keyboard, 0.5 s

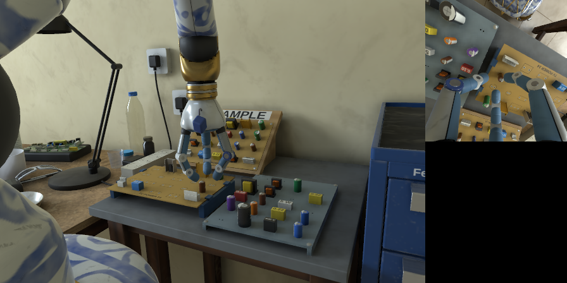R -23 218 613, 0 100 -1, -85 0 53, 32, tips 0 -24 146, 21 12 147, -21 11 146. Base. Camera 277, -1 24 97, 100 5 0

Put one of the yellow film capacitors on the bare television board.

> d115 r6 s22 i1 e33
